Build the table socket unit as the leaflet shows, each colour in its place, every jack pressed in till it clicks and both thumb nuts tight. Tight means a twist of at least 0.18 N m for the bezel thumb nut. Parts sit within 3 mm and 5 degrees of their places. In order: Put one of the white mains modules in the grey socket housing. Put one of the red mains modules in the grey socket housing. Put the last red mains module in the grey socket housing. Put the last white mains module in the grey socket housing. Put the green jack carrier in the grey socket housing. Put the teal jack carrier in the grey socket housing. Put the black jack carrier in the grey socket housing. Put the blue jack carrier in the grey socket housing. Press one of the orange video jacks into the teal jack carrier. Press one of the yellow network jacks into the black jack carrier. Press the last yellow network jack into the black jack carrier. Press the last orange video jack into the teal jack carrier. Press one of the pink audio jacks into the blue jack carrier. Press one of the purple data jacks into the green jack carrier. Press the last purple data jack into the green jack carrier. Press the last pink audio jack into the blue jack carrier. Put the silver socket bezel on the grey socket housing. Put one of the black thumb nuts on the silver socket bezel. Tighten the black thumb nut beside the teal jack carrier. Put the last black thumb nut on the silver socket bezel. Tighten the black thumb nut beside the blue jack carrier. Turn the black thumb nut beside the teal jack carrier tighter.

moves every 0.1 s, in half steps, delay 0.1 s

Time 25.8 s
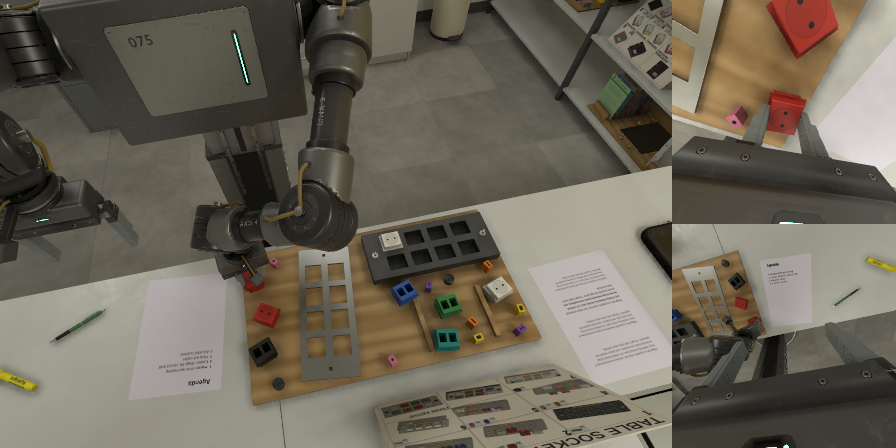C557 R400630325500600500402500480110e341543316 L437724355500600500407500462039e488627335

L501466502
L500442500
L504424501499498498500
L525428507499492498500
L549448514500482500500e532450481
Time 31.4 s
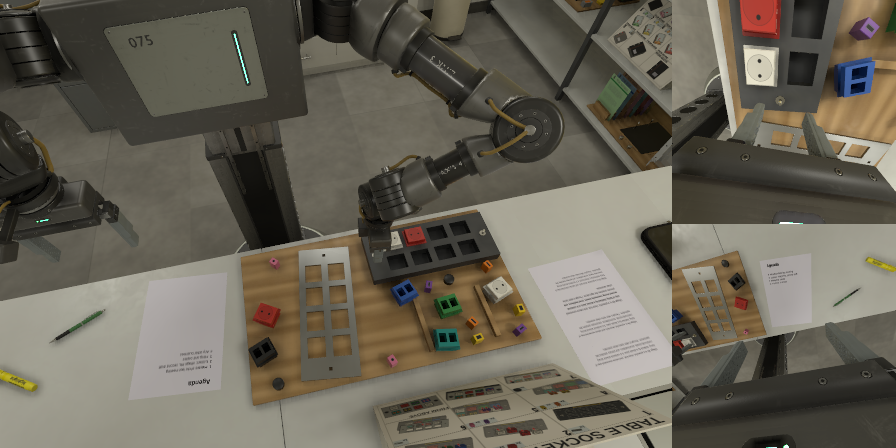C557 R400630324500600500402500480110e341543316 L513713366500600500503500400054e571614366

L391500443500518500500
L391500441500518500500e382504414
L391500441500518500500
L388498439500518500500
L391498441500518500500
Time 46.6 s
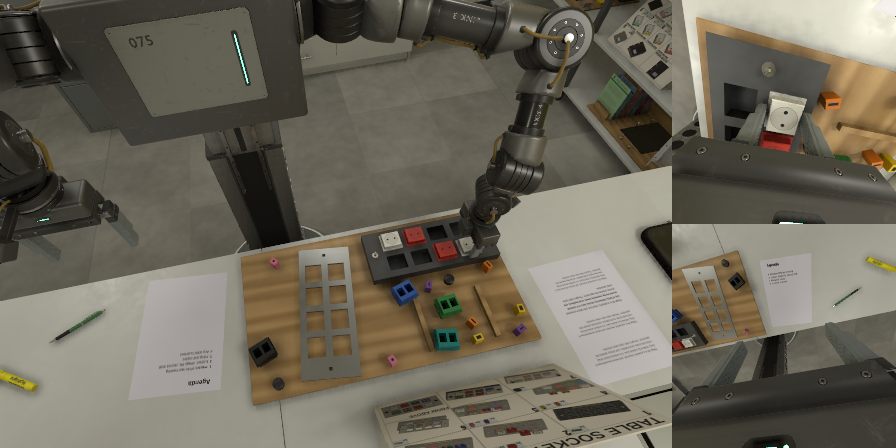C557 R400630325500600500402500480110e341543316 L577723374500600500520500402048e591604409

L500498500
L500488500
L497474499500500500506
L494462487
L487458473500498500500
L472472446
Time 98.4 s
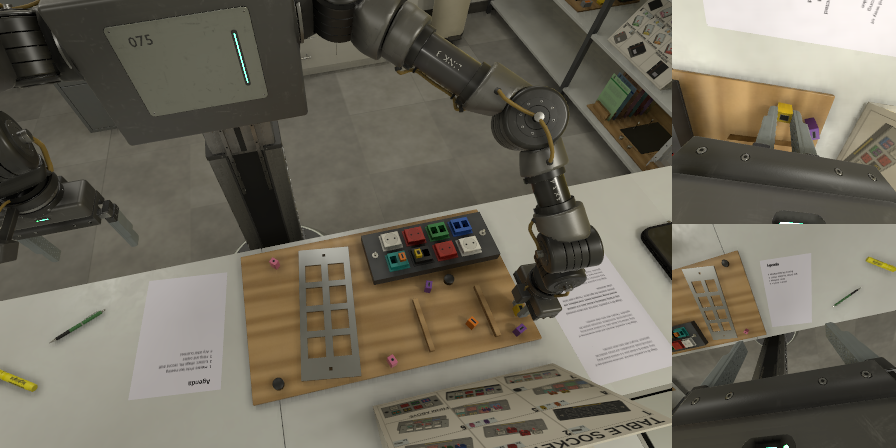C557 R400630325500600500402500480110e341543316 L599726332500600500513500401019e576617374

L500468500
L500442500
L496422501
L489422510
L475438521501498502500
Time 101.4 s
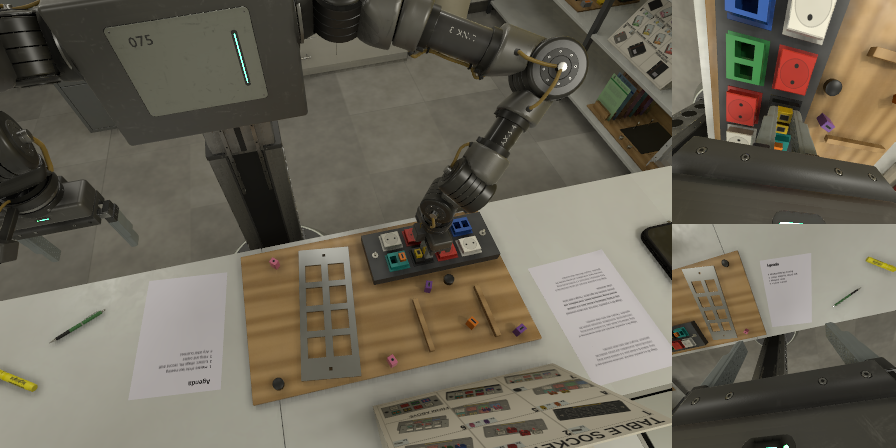C557 R400630325500600500402500480110e341543316 L548720369500600500520500402019e587610396

L500512500
hold
L500510500
L500500500
L500490500
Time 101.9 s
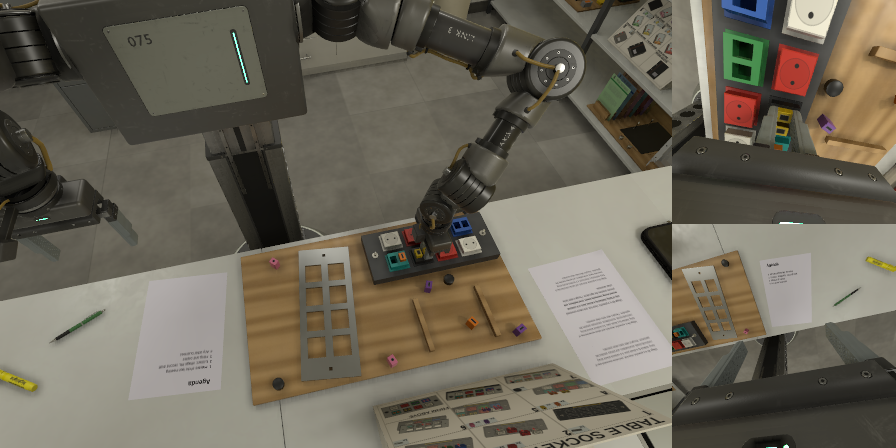C557 R399630325500600500402500480110e341543316 L548720369500600500520500402019e587610397

L500488500
hold
hold
hold
hold
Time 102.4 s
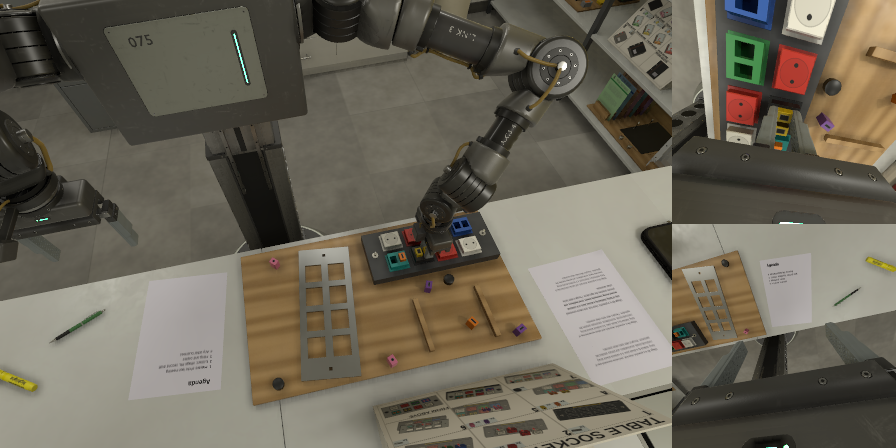C557 R399629325500600500402500480110e341543316 L548718369500600500520500402019e587610397

L500506500
L500510500500500500514
L499508503500500500509
hold
L500500500
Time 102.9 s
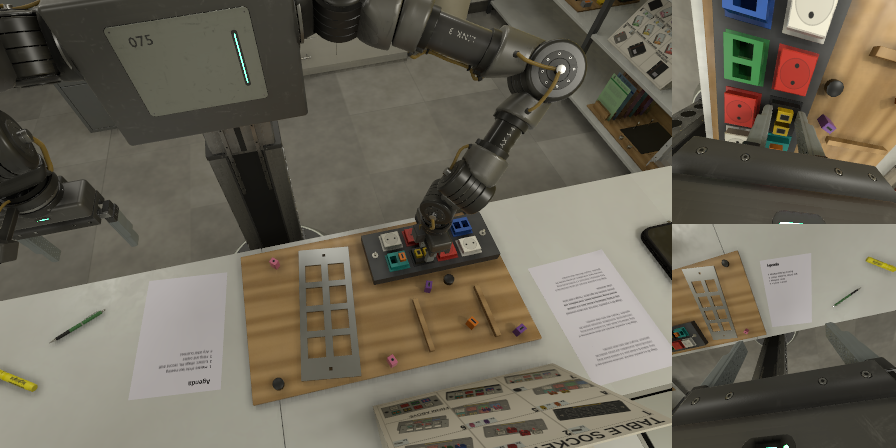C557 R400629325500600500402500480110e341543316 L548720369500600500520500402028e587611397

hold
hold
L500498500
L500486500
L501474497500500500506
L509464482500496500500
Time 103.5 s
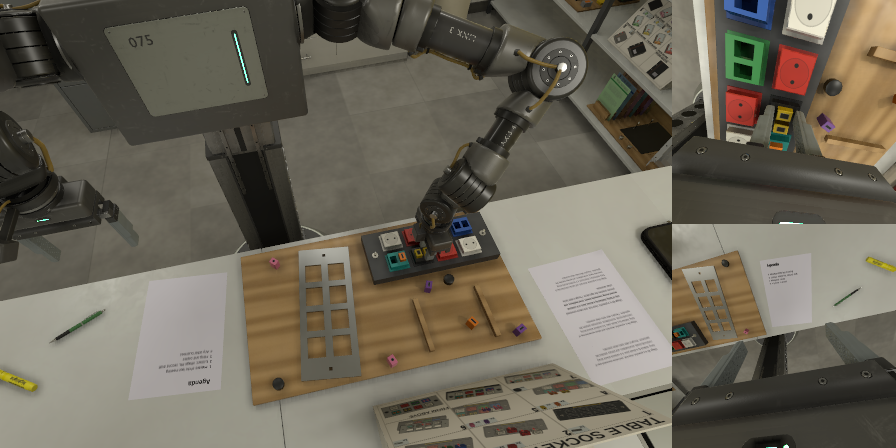C557 R400630325500600500402500480110e341543316 L548717368500600500520500402032e587609397

L518462465500488500500
L534476435500478500500
L548492407500470500500
L556500387500466500500e480498439
L559500382500464500500e476498432
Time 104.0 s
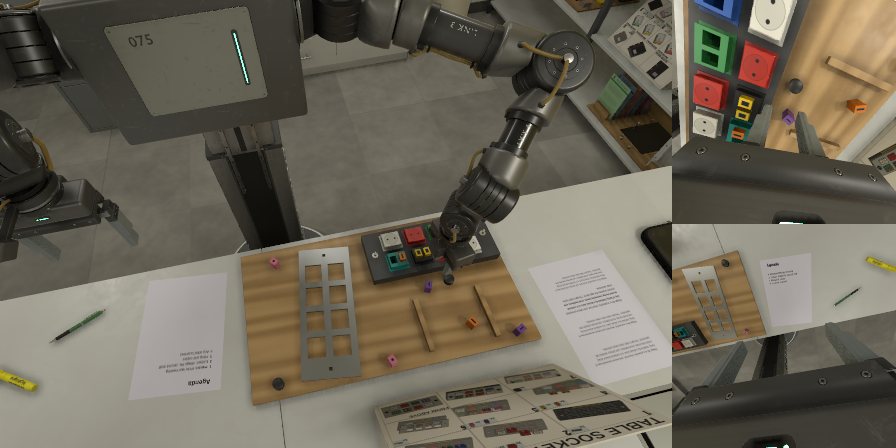C557 R400629325500600500402500480110e341543316 L556712353500600500537500407034e587606393

L557498383500466500500e471502429
L552502395500468500500e468508433
L539516420499474498500
L526530450499484498500
L514536477
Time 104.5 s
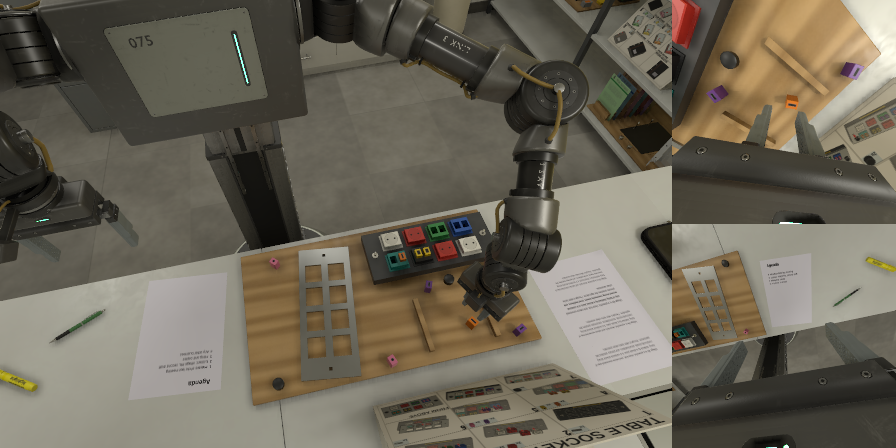C557 R400630325500600500402500480110e341543316 L569714327500600501561501421034e579608376

L504532492
L501520502
hold
L501500502500498500500
hold
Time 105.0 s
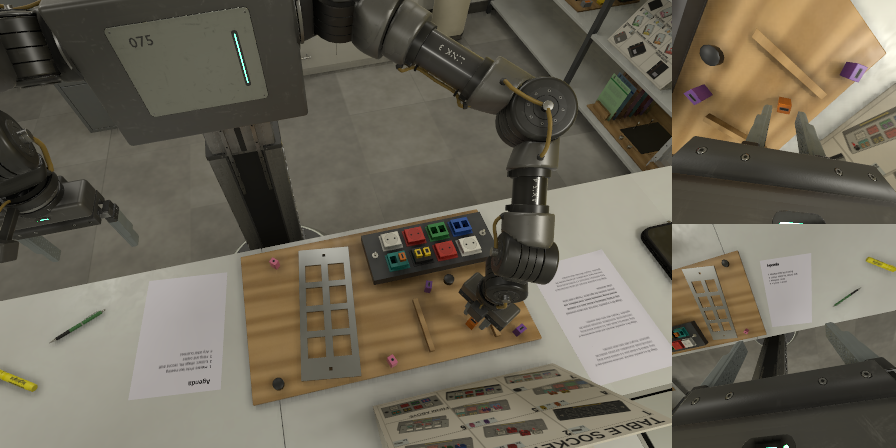C557 R400629325500600500402500480110e341543316 L570720325500600500562500422034e576612372

hold
L500512500
L500522500
L498524501
L500520500
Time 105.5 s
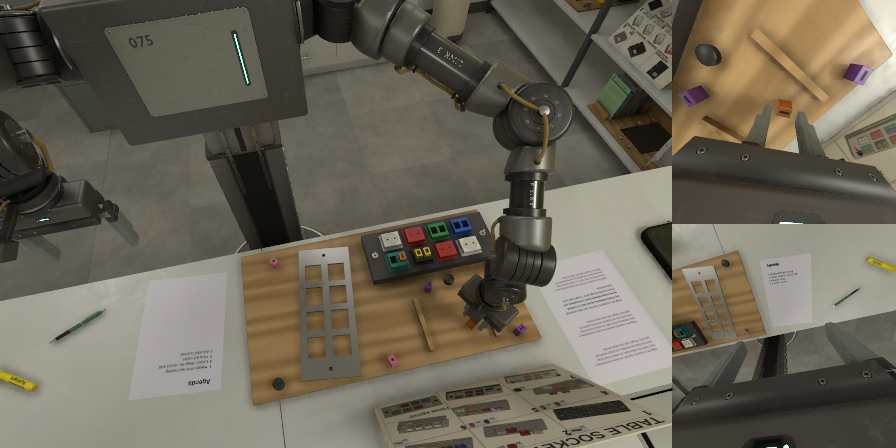C557 R400630325500600500402500480110e341543316 L570723325500600500563501422034e575614372

L500516500
L500512500
hold
hold
L500500500499500498478
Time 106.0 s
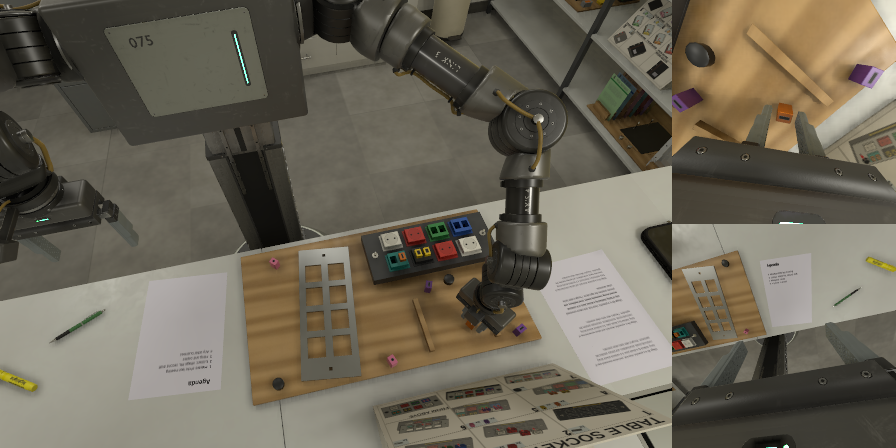C557 R400630325500600500402500480110e341543316 L570726325500600500563501422034e574616371

hold
hold
hold
hold
hold
hold
L500498500500500500490
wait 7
L498488501
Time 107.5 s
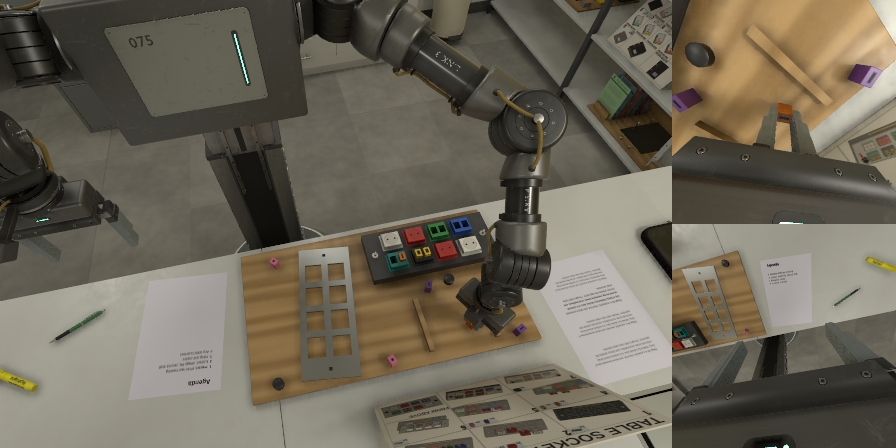C557 R400630325500600500402500480110e341543316 L570726325500600500563500422019e574616371

L498470501
L500444500
L499426503
L492424507501504502500
L481438519501508502500e521458520
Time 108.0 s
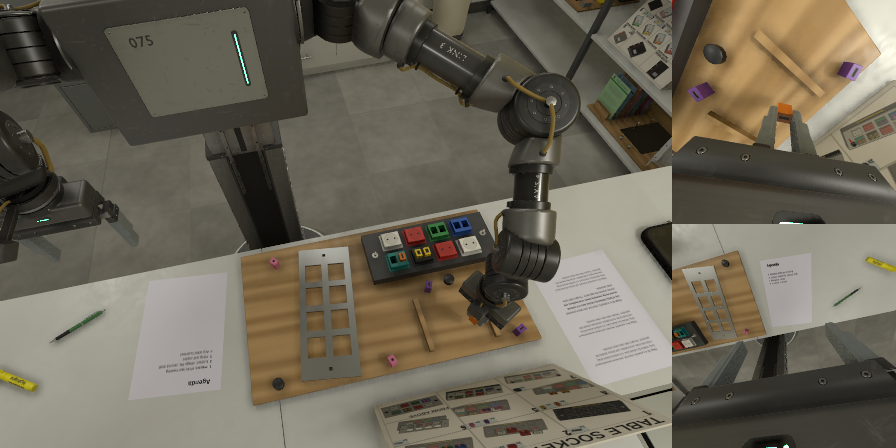C557 R400630325500600500402500480110e341543316 L570713325501600500562499422019e579608375

L459464536500512500500
L440484555500518500500
L422496571501524502500
L413498581501528502500
L407500584502530499500
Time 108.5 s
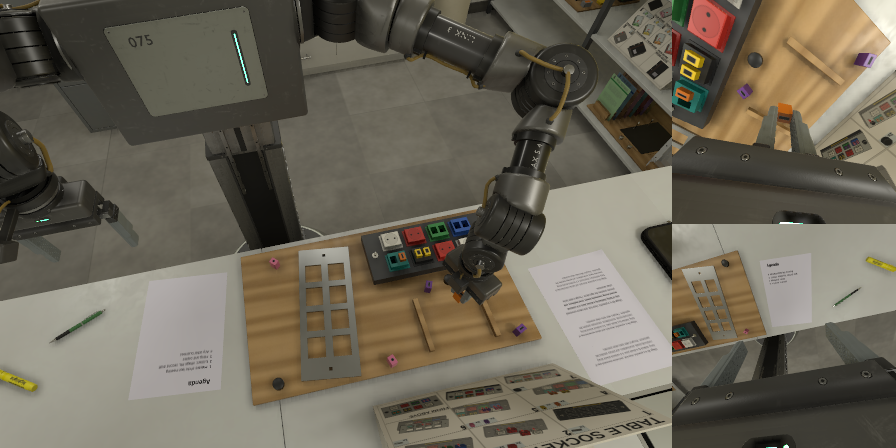C557 R400630325500600500402500480110e341543316 L558706336500600499551499414019e583604381

L406500585502528499500e497510499
L407502583501528502500e493512492
L413504576501526502500
L430514564501522502500
L451524545500516500500
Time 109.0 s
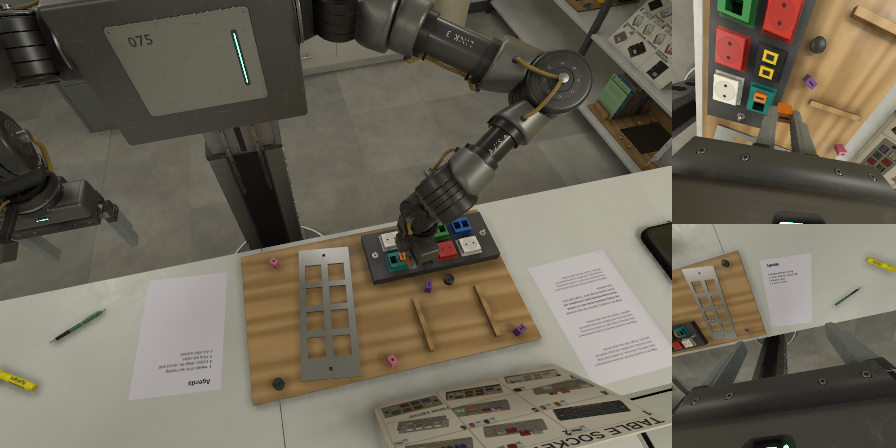C557 R400630325500600500402500480110e341543316 L532707359500600499526499403019e581610380

L474528525502510499500
L489524512
L497514503
hold
hold
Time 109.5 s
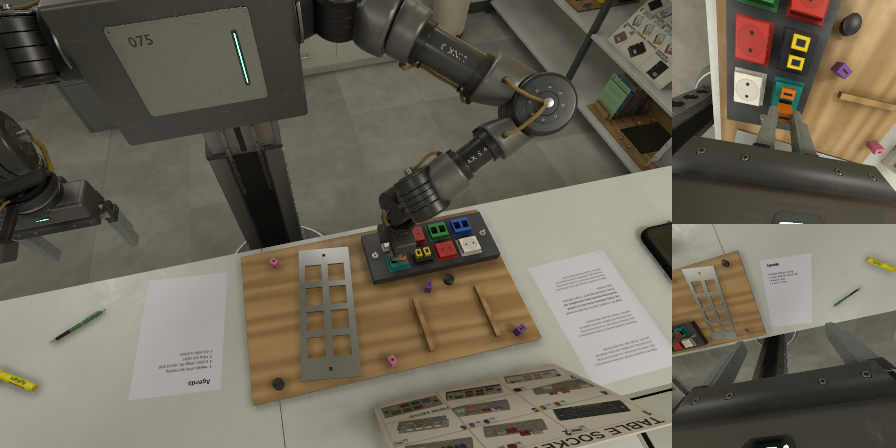C557 R400630325500600500402500480110e341543316 L527712364500600500520500402019e579614379

hold
L502504499
L502508499
L502512499
L500514500498500501500
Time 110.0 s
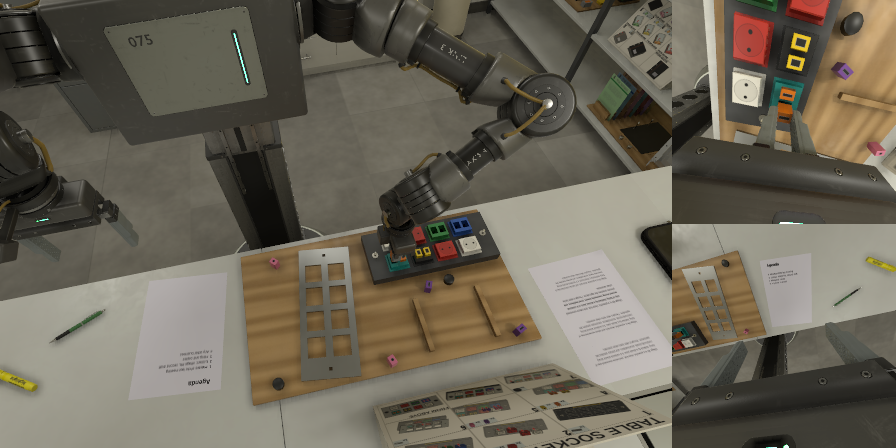C557 R400630325500600500402500480110e341543316 L527714364500600500520500402019e579615379

L498520501
L500522500
L500522500
L500520500
L500518500
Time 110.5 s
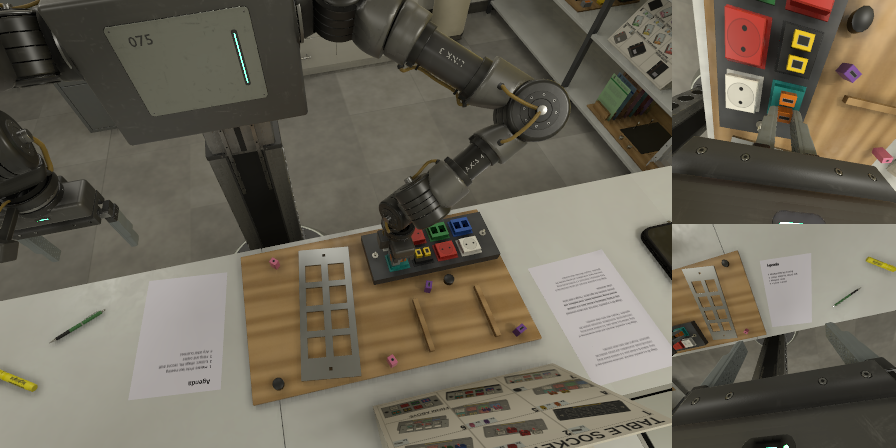C557 R400629325500600500402500480110e341543316 L527719364500600500520500402019e578618380

L498512501
hold
hold
L500498500
L500488500
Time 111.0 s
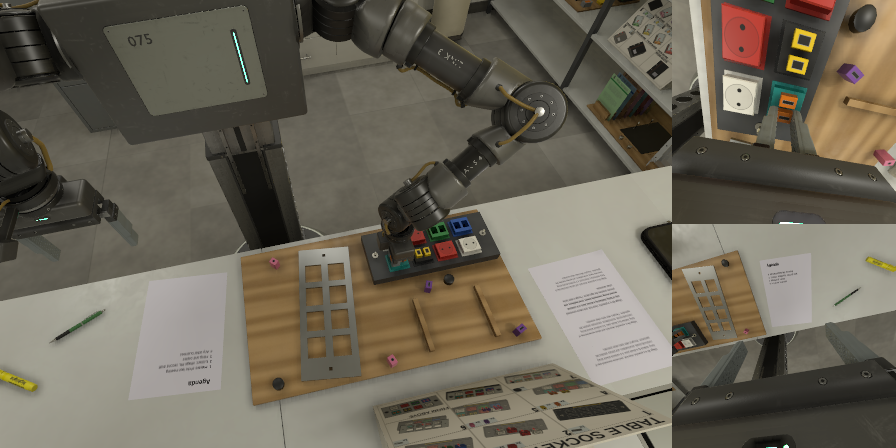C557 R399630325500600500402500480110e341543316 L527720364500600499520499402019e578619380

hold
L498492501
hold
L500498500
hold
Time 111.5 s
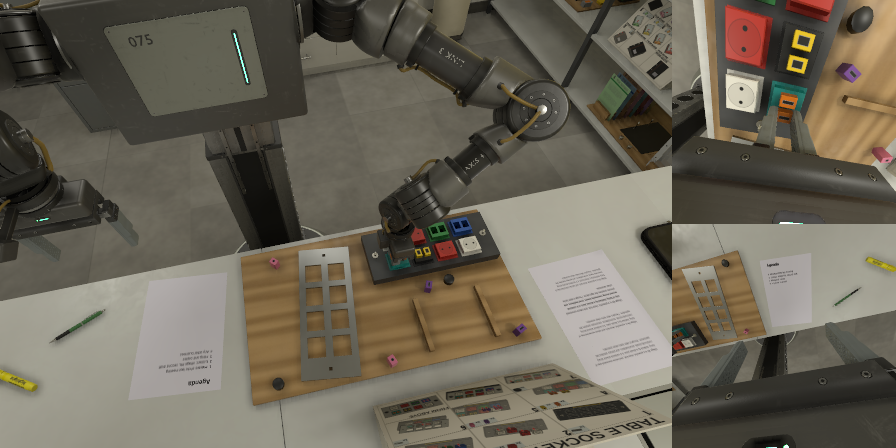C557 R400629325500600500402500480110e341543316 L527718364500600499520499402019e578618380

L500502500
L500508500
L500510500500500500514
L500506500500500500509
hold
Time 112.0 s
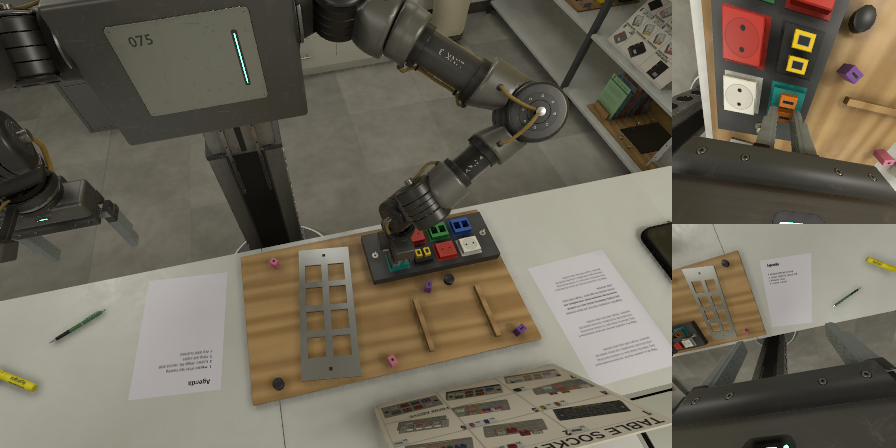C557 R400629325500600500402500480110e341543316 L527720364500600500520500402019e578618380

hold
L498496501
L499484503
L494472502500504500506
L484460501500516500500
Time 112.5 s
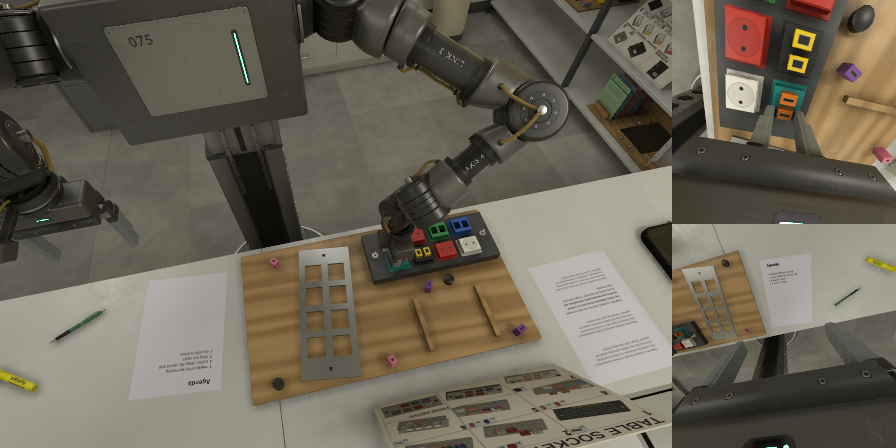C557 R400630325500600500402500480110e341543316 L527717364500600499520499402028e578618380

L460458500500534500500e481484454
L431472501502558499500
L408490502502578499500
L394498503500592500500
L384500506500600500500e379522384
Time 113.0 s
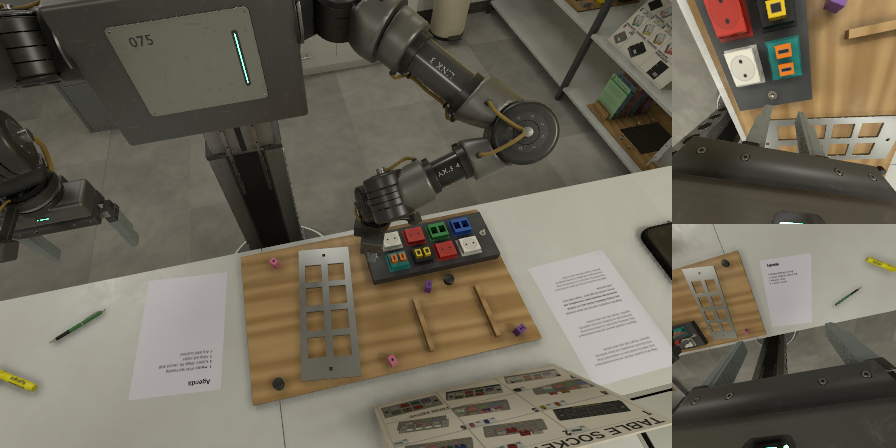C557 R400630325500600500402500480110e341543316 L511711365500600500471500404034e570617367

L382500504500602500500e357510382
L382498504500602500500e346498392
L384498506500600500500e341492410
L384500504500602500500
L382500504500602500500e347502455
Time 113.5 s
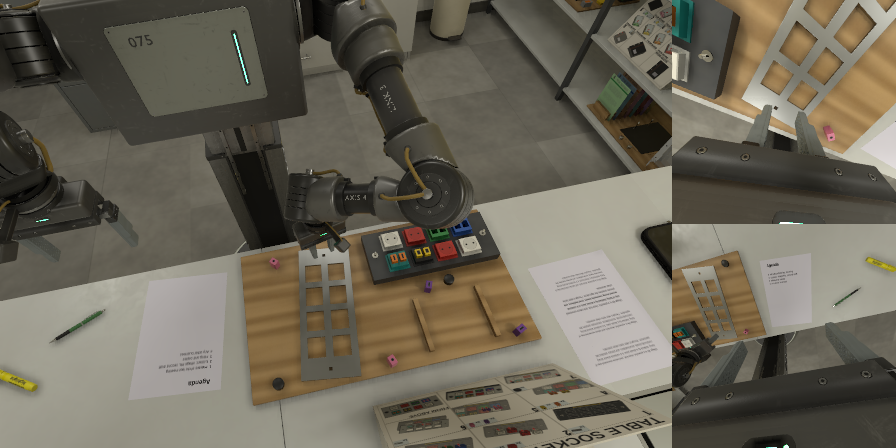C557 R400630324500600500402500480110e341543316 L480711366500600500406500467034e533620338

L384500506500598500500e345486464
L394502505500592500500e362482477
L411512504500578500500
L436530504500554500500e444530510
L463542502501532502500e476542518
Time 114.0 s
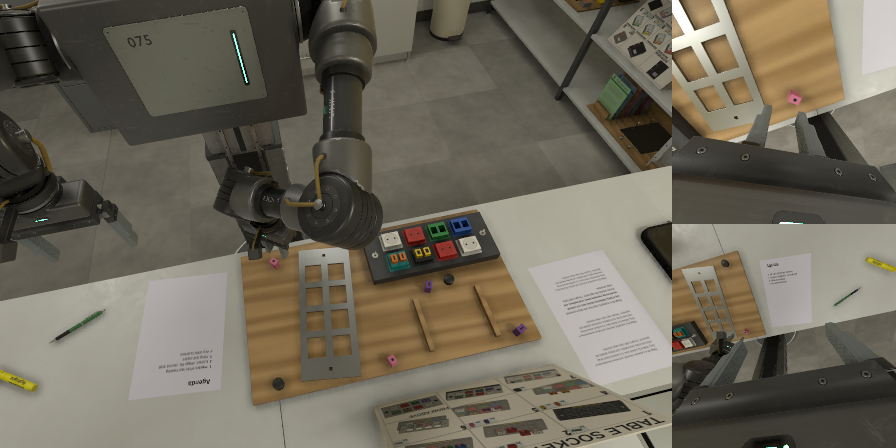C557 R399630325500600500402500480110e341543316 L452713367500600500411500546034e497619331

L485538500501514502500e499536515
L500526500
L503514501
hold
hold
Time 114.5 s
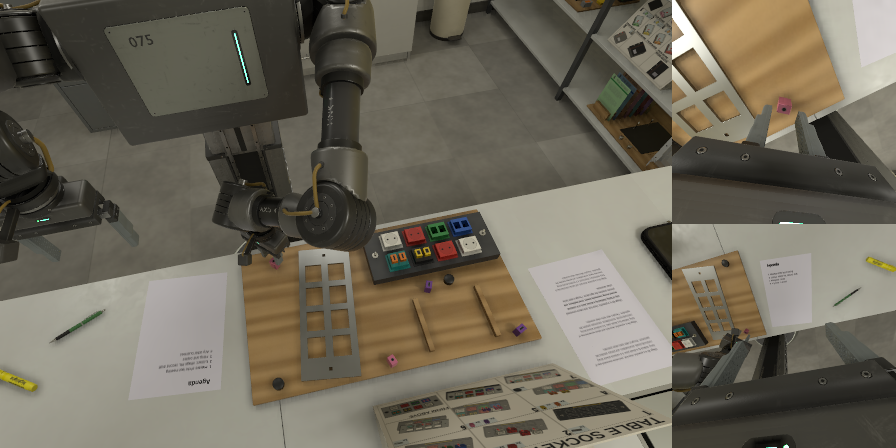C557 R400630325500600500402500480110e341543316 L449720367500600500416500554034e495626334

hold
L500510500
L500522500
L498526501
L500520500
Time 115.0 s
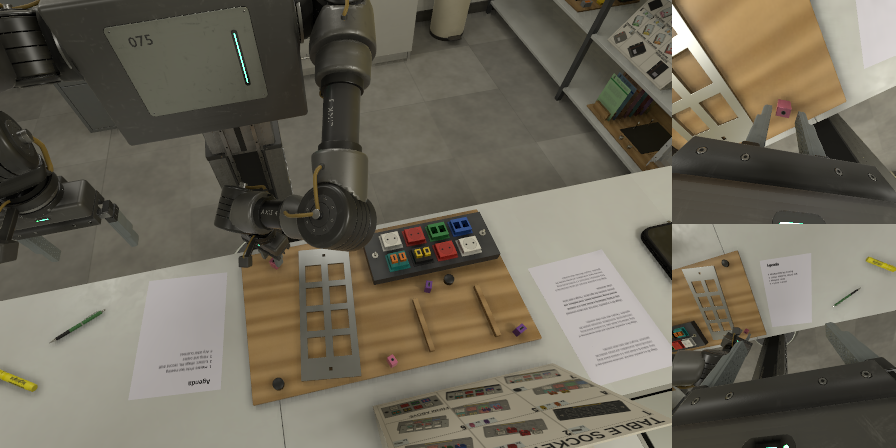C557 R400630325500600500402500480110e341543316 L449723367500600500416500554034e495628335

L500514500
L500510500
hold
hold
hold
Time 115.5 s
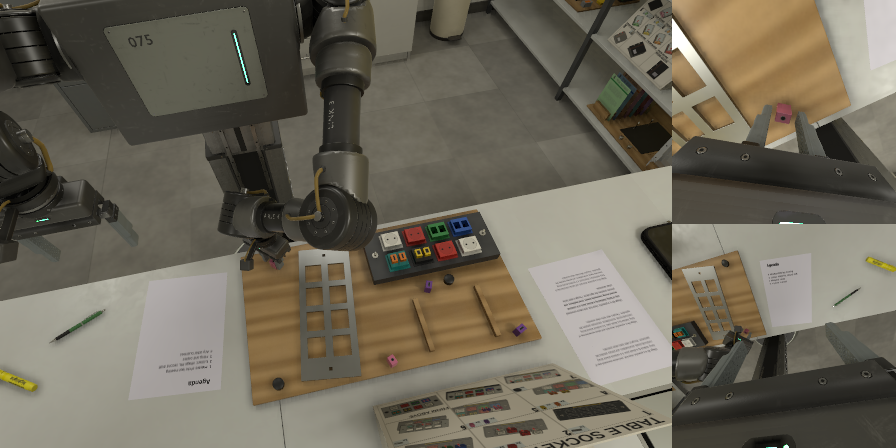C557 R400630325500600500402500480110e341543316 L449726367500600500416500554034e495630336

L500500500500500500478
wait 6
L501500502500500500490
hold
hold
L500500500
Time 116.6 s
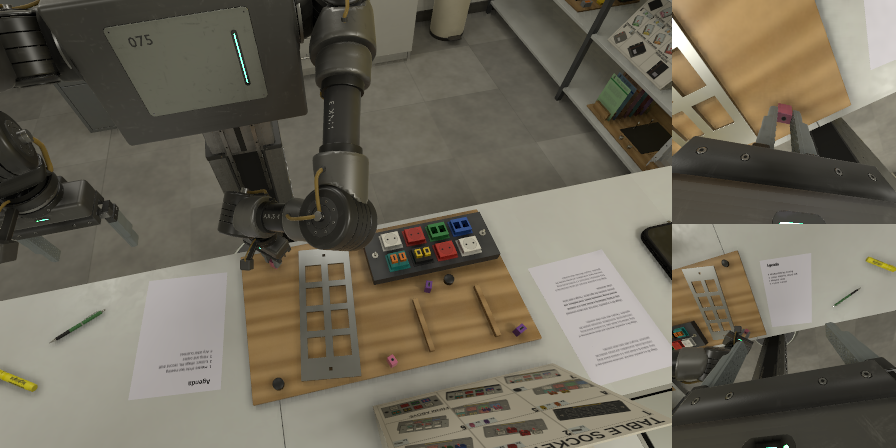C557 R400630325500600500402500480110e341543316 L449726367500600500416500554019e495631336

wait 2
L500488500
L500470500
L500446500
L504428501
L516430503499492498500
